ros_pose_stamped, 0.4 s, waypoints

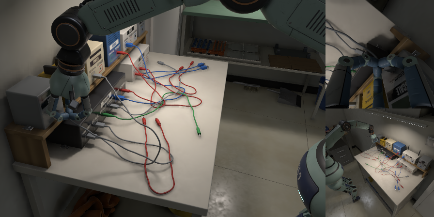R 707 58 134, 23 -3 -97, 97 7 23, 0, tips 0 -10 132, 6 1 132, -7 -1 131. Base. Camera 331 597 565, 18 -82 -54, -97 -25 4
pose: {position: {x: 0.7072, y: 0.0579, z: 0.1345}, orientation: {x: 0.680, y: 0.723, z: 0.069, w: 0.097}}
gripper: {position: 0.0000}
thumb: {thumb_x: 0.0000, thumb_y: -0.0101, thumb_z: 0.1322}
index: {index_x: 0.0058, index_y: 0.0014, index_z: 0.1319}
middle: {middle_x: -0.0072, middle_y: -0.0014, middle_z: 0.1314}
base: {forward: 0.0000, left: 0.0000, turn_left: 0.000}

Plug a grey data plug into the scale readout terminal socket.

pose: {position: {x: 0.7068, y: 0.0560, z: 0.1349}, orientation: {x: 0.679, y: 0.724, z: 0.071, w: 0.098}}
gripper: {position: 0.0170}
thumb: {thumb_x: 0.0000, thumb_y: 0.0110, thumb_z: 0.1170}
index: {index_x: -0.0162, index_y: -0.0094, index_z: 0.1087}
middle: {middle_x: 0.0173, middle_y: -0.0101, middle_z: 0.1083}
base: {forward: 0.0002, left: -0.0001, turn_left: 0.000}
